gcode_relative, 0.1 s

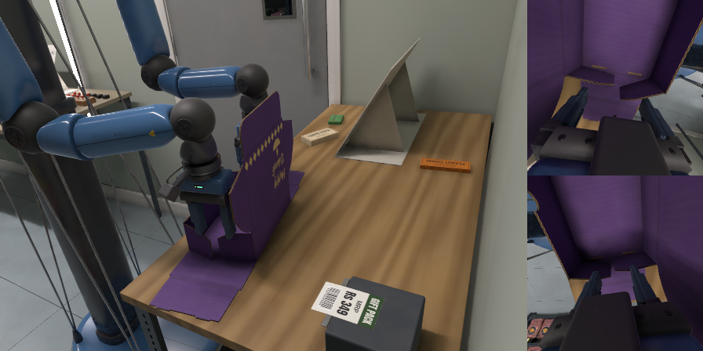R 457 -134 81, 1 0 -100, 100 5 1, 54. L 438 137 72, 0 0 -100, -100 -5 0, 94. Base. Camera 828 -641 513, -40 79 -47, 91 40 -10

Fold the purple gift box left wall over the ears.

T1 G91 G1 X0.0 Y0.0 Z0.0 A0.0 B0.0 C0.0 S54.9
T2 G91 G1 X1.1 Y-14.8 Z-1.6
